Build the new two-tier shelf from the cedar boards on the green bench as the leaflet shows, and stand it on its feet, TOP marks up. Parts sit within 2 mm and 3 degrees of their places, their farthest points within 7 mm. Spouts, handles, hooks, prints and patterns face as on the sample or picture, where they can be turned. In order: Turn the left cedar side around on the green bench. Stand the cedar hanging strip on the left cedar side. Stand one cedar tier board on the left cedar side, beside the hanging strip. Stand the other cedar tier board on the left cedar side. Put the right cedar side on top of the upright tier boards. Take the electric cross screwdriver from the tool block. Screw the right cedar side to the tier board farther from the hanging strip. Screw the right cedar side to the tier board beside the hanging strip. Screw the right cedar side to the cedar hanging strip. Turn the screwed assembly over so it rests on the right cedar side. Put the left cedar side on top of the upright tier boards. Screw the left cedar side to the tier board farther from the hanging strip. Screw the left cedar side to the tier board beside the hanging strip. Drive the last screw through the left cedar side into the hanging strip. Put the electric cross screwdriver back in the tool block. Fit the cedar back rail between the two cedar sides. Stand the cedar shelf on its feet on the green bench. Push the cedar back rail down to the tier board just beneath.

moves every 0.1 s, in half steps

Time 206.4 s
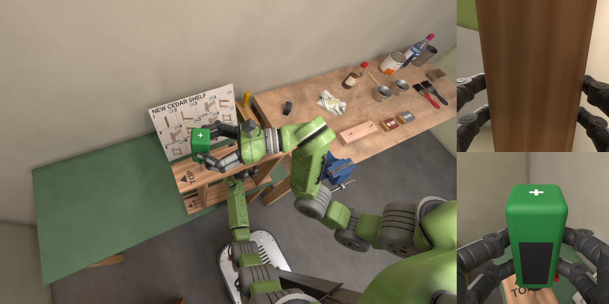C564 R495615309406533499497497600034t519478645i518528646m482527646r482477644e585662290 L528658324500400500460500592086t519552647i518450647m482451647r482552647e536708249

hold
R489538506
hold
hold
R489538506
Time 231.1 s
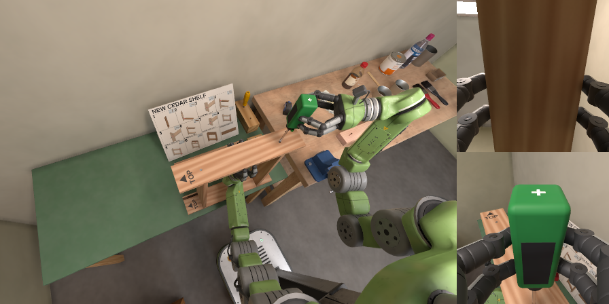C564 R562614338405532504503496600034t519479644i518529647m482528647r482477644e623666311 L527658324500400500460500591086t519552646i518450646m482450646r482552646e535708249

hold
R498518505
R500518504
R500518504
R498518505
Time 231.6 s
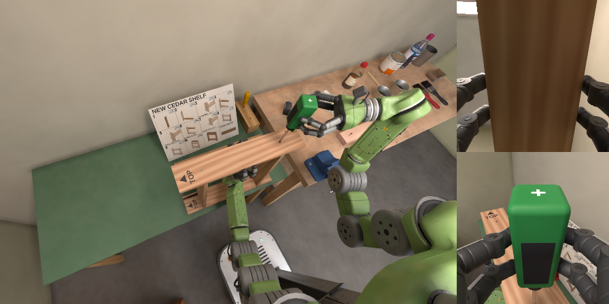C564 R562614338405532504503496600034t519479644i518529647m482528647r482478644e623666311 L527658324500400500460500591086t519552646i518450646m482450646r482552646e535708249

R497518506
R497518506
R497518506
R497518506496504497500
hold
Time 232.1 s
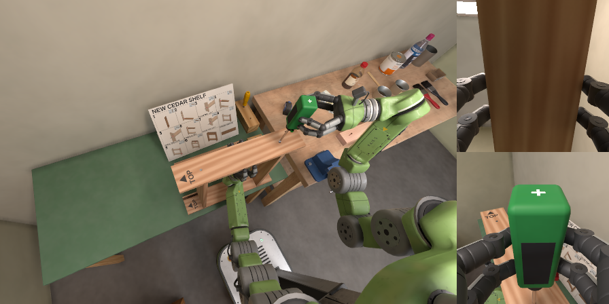C564 R562614338405532504502496600034t519479644i518529647m482528647r482478644e623667311 L527658324500400500460500591086t519552646i518450646m482450646r482552646e535708249

R498518505
R498520505
hold
hold
hold
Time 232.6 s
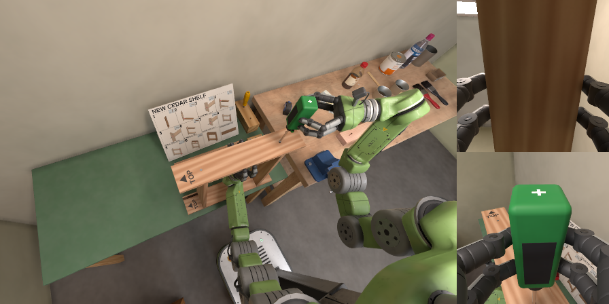C564 R562615338405532503502495600034t519479644i518529647m482528647r482478644e623667311 L527658324500400500460500592086t519552646i518450646m482450646r482552646e535708249

R498512505
R499506503496506497500
R499502498
R500498496499506498500
R502496495 Li500504500m500503500r500493501
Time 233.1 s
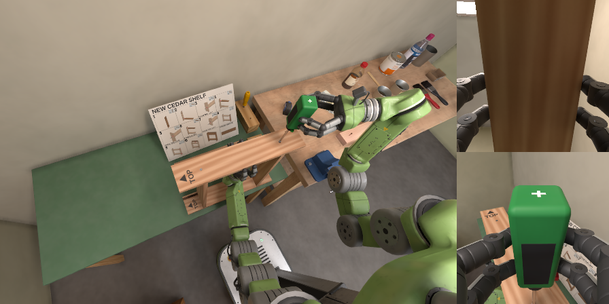C564 R562614338406533505503495600034t518479644i518529647m482528647r482478644e623666311 L527658325500400500460500592086t519551647i518449646m482450646r482551646e535708249

Lm500504500
R500500496
R501504497 Lt500499500i500505500
R500508500497500499500 Lr500494500
R499510503
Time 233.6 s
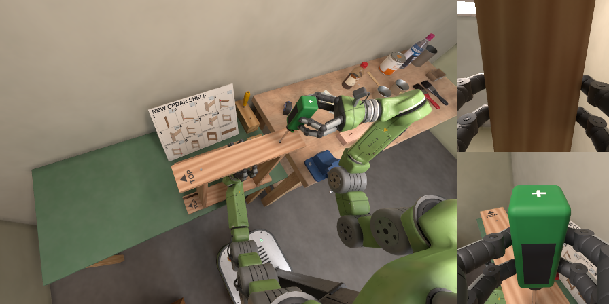C564 R562614338406533504503496600034t518479644i518529647m482528647r482478644e623667310 L527658325500400500460500592086t519552647i518449646m482450646r482551647e536708249

hold
hold
R496512505
R497516506
R497518506
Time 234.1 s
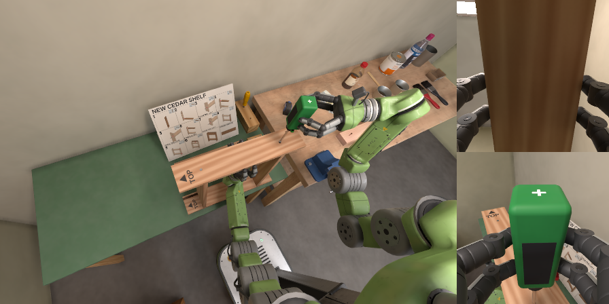C564 R562614338405532503502496600034t519479644i518529647m482528647r482478644e623667310 L527658324500400500460500592086t519552646i518450646m482450646r482552646e536708249

R498522508495506498500
R496524509 Lm500503501
hold
R495524512
R495526512
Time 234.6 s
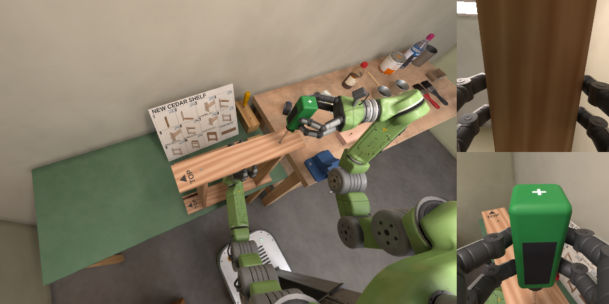C564 R562615338405532503502496600034t519479644i518529647m482529647r482478643e623667310 L527658324500400500460500592086t519552646i518450646m482450647r482552646e535708249

hold
hold
hold
R496528514
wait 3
R496516509495506496500
R498506505
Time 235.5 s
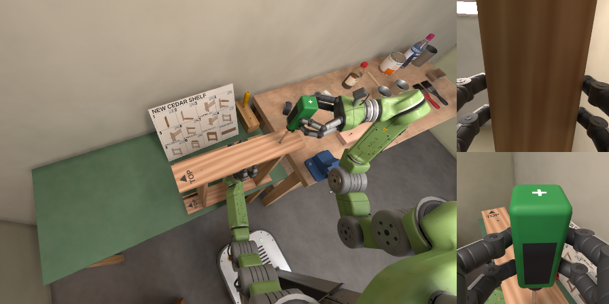C564 R562614338405532503502495600034t519479644i518529647m482529647r482478643e623667310 L527658324500400500460500592086t519552646i518450646m482450647r482552646e535708249

R498500501496506497500
R499498498 Lm500503500
R500496496
hold
R500500496
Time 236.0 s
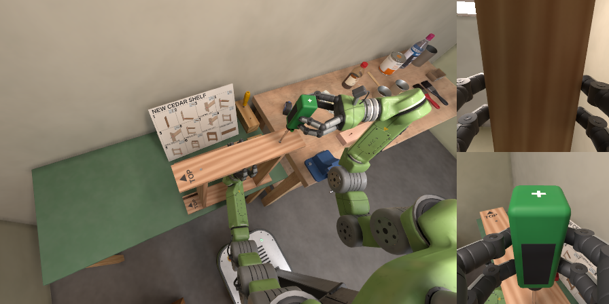C564 R562614338406533505504496600034t518479644i518529647m482528647r482478644e623666310 L527658325500400500460500592086t519552646i518449646m482450647r482551646e536708249

R500504496
R499508498
R499510503 Li500505501
R497510504497502499500
hold
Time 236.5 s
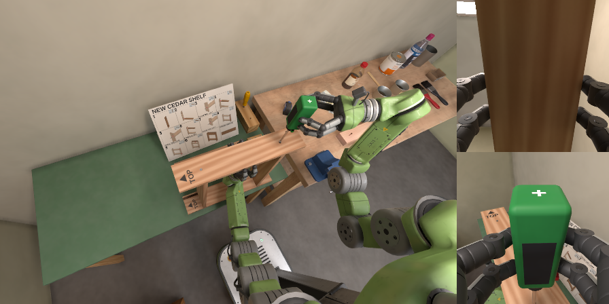C564 R562614338406533504503496600034t519479644i518529647m482528647r482478644e623666310 L527658325500400500460500592086t519552646i518450647m482450647r482551646e535708249

hold
R499510503
hold
R500512504
R499516507
R498520508e496514497
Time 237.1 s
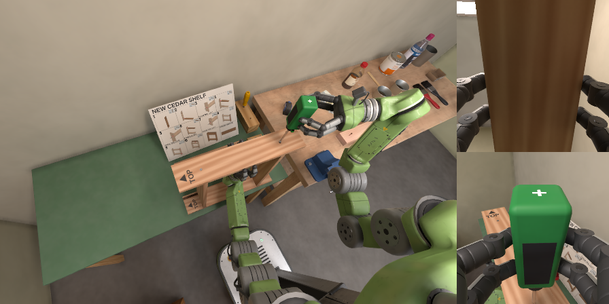C564 R562614338405532503502496600034t519479644i518529647m482528647r482478644e623667310 L527658325500400500460500592086t519552646i518450647m482450647r482552646e535708249

R496522509495506498500e496516497
R497524511e495514496 Li500504500
Re496514493 Lr500493501
R497526511
hold
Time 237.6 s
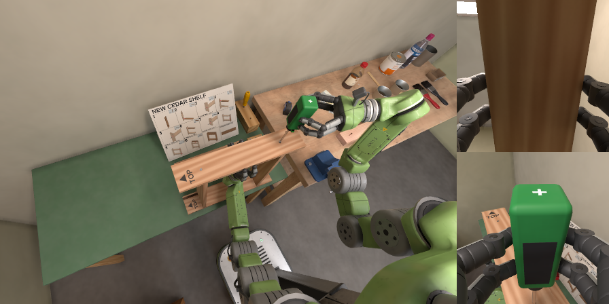C564 R562615338405531503502496600034t519479644i518529647m482529647r482478643e623667311 L527658324500400500460500592086t519552646i518450647m482450647r482552647e535709249

Rr500550468
R495526512
hold
R495528512
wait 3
R494526514494498494500
R494524514495490496500 L497500504
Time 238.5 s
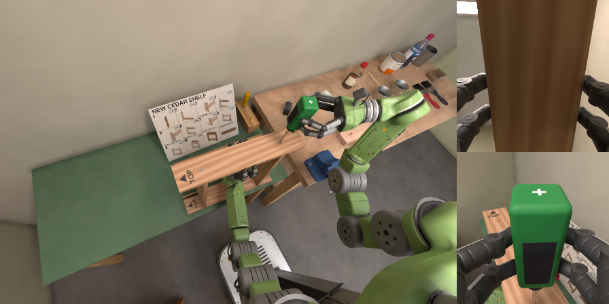C564 R562615337405531502501495600034t519479644i518529647m482529647r482478643e623667311 L527658324500400500460500592086t519553646i518451647m482451647r482553647e535709249

R494524514494488497500
R496524514494486497500
R495526512495484496500
R493524513495484496500 L497500504
R493526513495484496500r500550466
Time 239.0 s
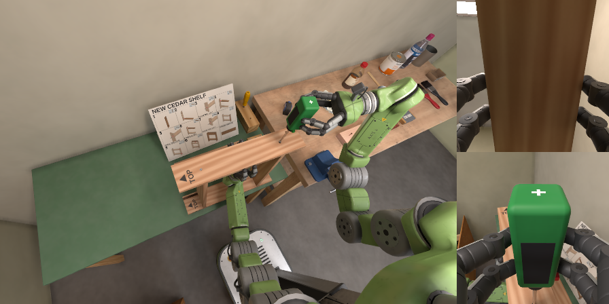C564 R562615338406532487485495599034t519479644i518529647m482528646r482478644e623664314 L527658324500400500460500592086t519552646i518450647m482450647r482552647e535709249

R493526513496482497500 L497500504
R493526513496480497500i500442461m500444462 L497500504
R493526513495480496500
R493524513i500444463m500446464r500553463
L497500504
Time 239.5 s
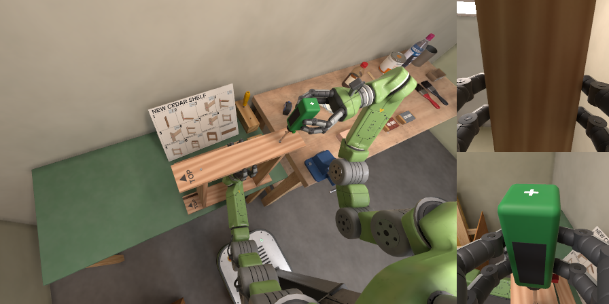C564 R563615338409532475472496596034t519476646i518527645m482525644r482474646e622662317 L527658325500400500460500592086t519552646i518450646m482450647r482552647e535708249

R492524511496496497500 L497500504
hold
hold
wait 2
L498502505
L498502508
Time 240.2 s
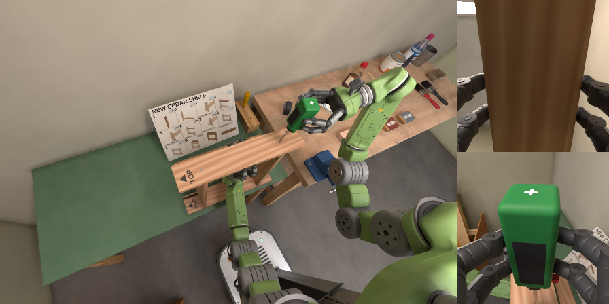C564 R563615338409532474472496596034t519476646i518526645m482525644r482474646e622662317 L527658325500400500460500591086t519552646i518449646m482449647r482551647e535708250

L496502509i500505500
Lm500505500r500495500
hold
hold
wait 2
R492524511495496496500
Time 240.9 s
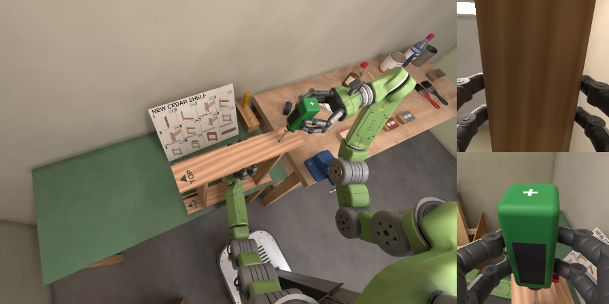C564 R563615338409532474471495596034t519476646i518526645m482525644r482475646e622662317 L527658326500400500459500591086t519551647i518448646m482448647r482550647e535708251

R491524514495494496500
R491524516495492496500
R489524517495490496500 L497502504500500500500
R489524517495490496500
R490524515495490496500
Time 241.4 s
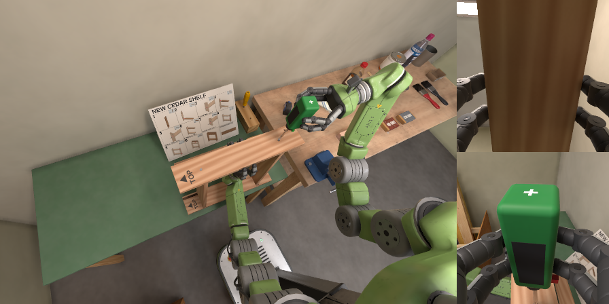C564 R562615339410532470467495594034t519476646i518526645m482525644r482474646e622660319 L527658326500400500459500591086t519551646i518449646m482449647r482550647e535708251

R490524515
R490524515498490496500
R489524517498488496500
R489524517498488496500
R489526517498490496500
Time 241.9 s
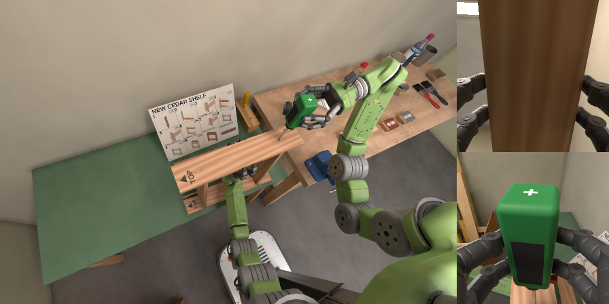C564 R562615341412532465462497593034t519475646i518526644m482524644r482473646e621659320 L527658326500400500459500591086t519552646i518450646m482449647r482551647e535708251

R490526515t499543474i500446465m500448467r500556461 Lm500504500
R490524515501494497500
hold
hold
hold
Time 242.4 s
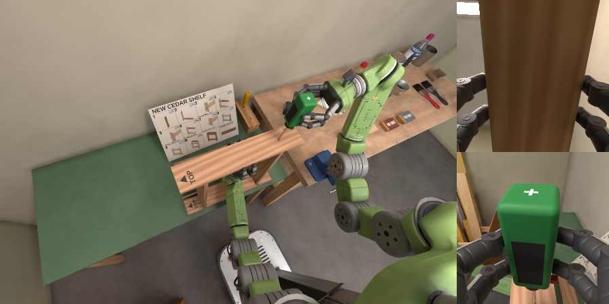C564 R561615342413532463461498592034t519476646i518526644m482524644r482473646e620658321 L527658326500400500459500591086t519552646i518450646m482449646r482551647e535708251

R494526506
R496526502
R498526501
R497526499
R496524500 Li500504500
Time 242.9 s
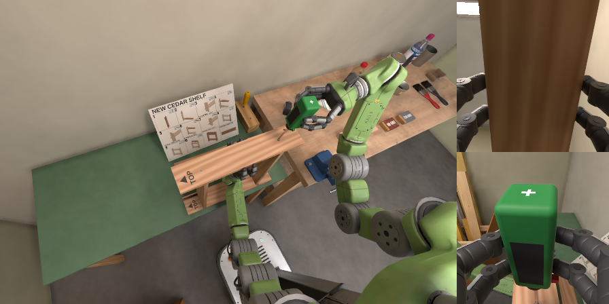C564 R562615339412532464461495592034t519475646i518525644m482524644r482474646e621659320 L527658326500400500459500591086t519552646i518450646m482449646r482551647e535708251

R496524500
R496524497
R496524497
hold
hold
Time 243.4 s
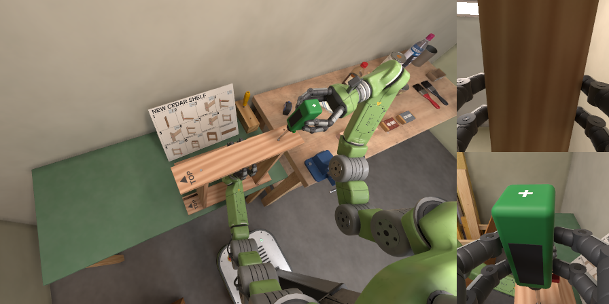C564 R563615338412532464460493592034t519474646i518525644m482524644r482474646e622660319 L527658326500400500459500591086t519552646i518449646m482448646r482550647e535708251

hold
R490522510492504493500
R487520514492512493500
R488518516493516495500 L498502501
R489516513494516497500
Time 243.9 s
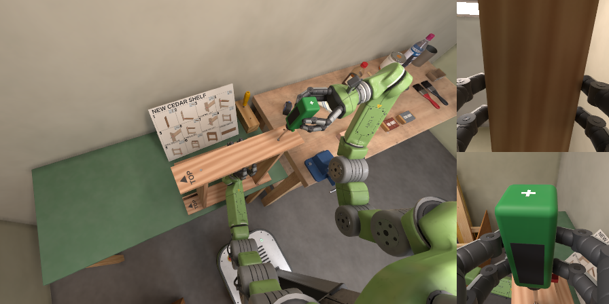C564 R562615339409532472469495595034t519475646i518525644m482524644r482474646e622661318 L527658326500400500459500591086t519552646i518449646m482449646r482550647e535708251

R493512508495512496500 L500502500
R496510505497508495500
R496506502 L499502498
R497504499499502498500
R499502498 L501502497
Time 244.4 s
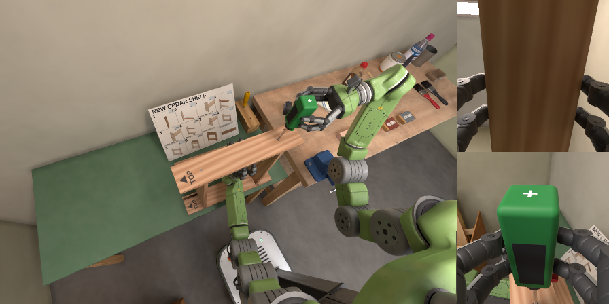C564 R561614340409533476474496596034t519475646i518526645m482525644r482474646e622661317 L527658326500400500459500591086t519552646i518449646m482448646r482550647e535708250

R501502497
R501498497t500543475m500447465
R501492497
R500484496
R500478496
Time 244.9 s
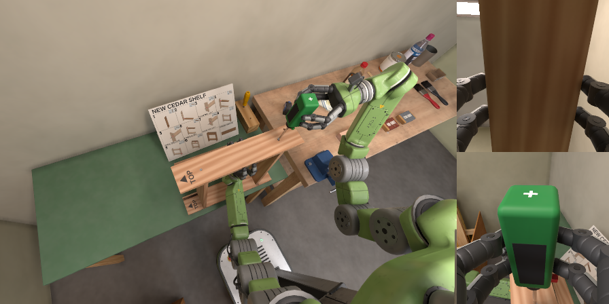C564 R562613340409533476474496596034t519475646i518526645m482525645r482474646e622659318 L527658326500400500459500591086t519552646i518449646m482449646r482550647e535708250

R500474496 L500500496
R500472496
R500474496
R500480496
R500488496
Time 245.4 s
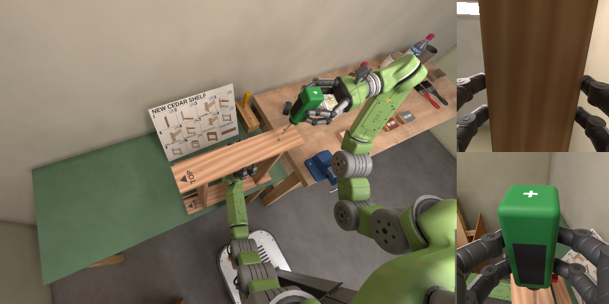C564 R562606340409533476473496596034t519475646i518526645m482525645r482474646e622654320 L527658326500400500460500591086t519552646i518449646m482449646r482550647e535708250

R500496496501500502500
R500498496 Li500504501
hold
R501498493 Li500503500m500504500r500496500
R500498475 Lt500499500i500501500m500501500r500499500
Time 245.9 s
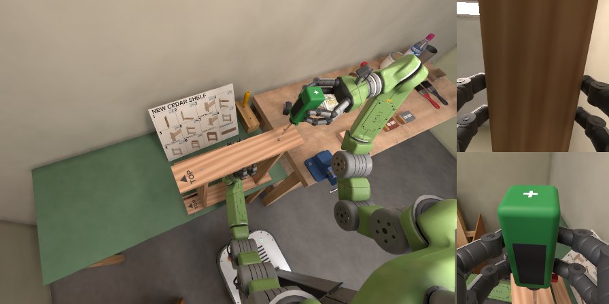C564 R562606339409533476474496596034t519475646i518526645m482525645r482474646e622654320 L527658326500400500460500591086t519552646i518449647m482449646r482551647e535708250

R503498451499502498500 Lt500501500i500499500m500499500r500501500
R504496423496504497500 Lt500502500i500499500m500498500r500501500
R502500406496504497500 Lt500503500i500498500m500498500r500502500
R489512404496500497500 Lt500503500i500497500m500497500r500503500
R474528409497494499500 Lt500505500i500493500m500495500r500506500
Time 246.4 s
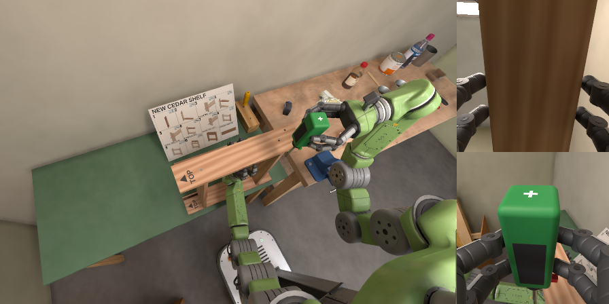C564 R561608319409534477476499597034t519475646i518526645m482525645r482474646e621660312 L527658326500400500459500591092t519555647i518446647m482446646r482553647e535708250

R457546421497490499500
R448558433499488498500 Li500496500
R448568449499486498500 Li500499500
R452578462500486500500
R460586476500488500500
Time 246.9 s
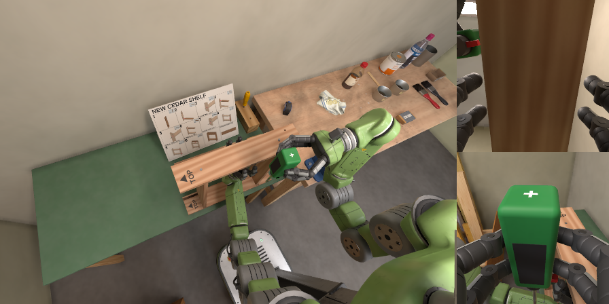C564 R549624305411534469467500594034t519475646i518526645m482525645r482474646e614675300 L527658326500400500459500591100t519558647i518442647m482442646r482558647e535708250

R468586490502490499500
R476572497501492497500e497548474 Le499498503
R482554496
R487538498500496500500
R490528498
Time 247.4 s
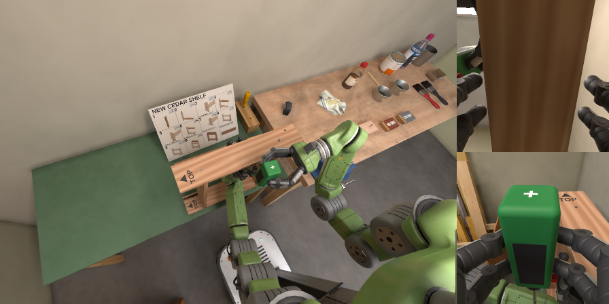C564 R542642304413534463461500592034t519475646i518526645m482525645r482474646e613686292 L527658326500400500459500591100t519558647i518442647m482442646r482558647e535708250

R495514496
hold
R501498497
hold
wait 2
L502498495
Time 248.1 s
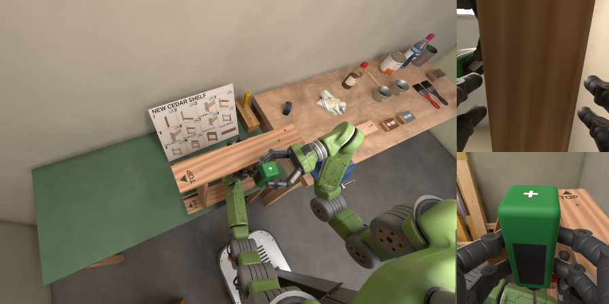C564 R542643304414534463461500592034t519475646i518526645m482525645r482474646e614687291 L527658326500400500459500591100t519558647i518442647m482442646r482558647e535708250

R502498499 L502498492
hold
hold
hold
R498498501 L501498497
R497496504
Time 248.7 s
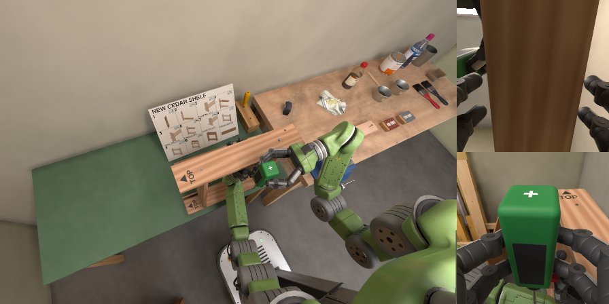C564 R542643304414534463461500592034t519475646i518526645m482525645r482474646e613687291 L527658325500400500459500591100t519558647i518442647m482442646r482558647e535708249

R497496506i500446463m500447464r500555462
R497498506
R498500505
R498500505 Li500496499
Li500494499
